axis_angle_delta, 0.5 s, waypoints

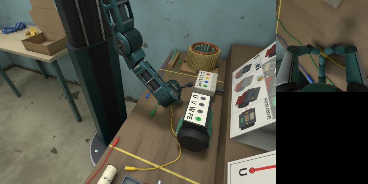R 254 218 765, -25 46 -85, 41 -74 -53, 12, tips 0 -14 134, 13 7 135, -13 8 135. Base. Camera 627 -317 1355, -59 47 -65, 65 76 -5

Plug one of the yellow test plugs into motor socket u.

position: 1.1 -0.3 3.5; rotation: -0.44 -0.87 -0.23 4.5; gripper: 0.0; thumb: 0.0 0.3 -0.2; index: -0.6 -0.4 -0.4; middle: 0.7 -0.4 -0.4
base: 0.0 0.0 0.0
